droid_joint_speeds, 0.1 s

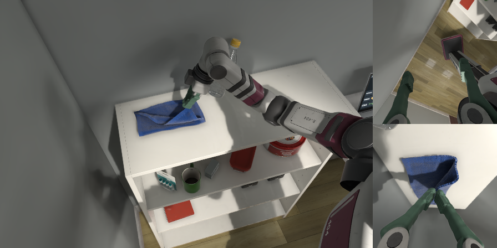R joints 41 37 98 51 -111 -1, 554 -316 1127, 35 22 -91, -44 90 5, 1. L joints 15 136 116 -42 85 -158, 271 288 1315, 0 0 -100, 0 -100 0, 100. Torso joints 876. Camera 281 205 1802, 29 -53 -80, -90 -43 -4

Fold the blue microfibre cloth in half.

[0.12, -0.04, -0.38, -0.47, 0.03, 0.12, 0.96, 0.02, -0.02, 0.00, -0.01, 0.02, 0.01, 0.00, 0.000]
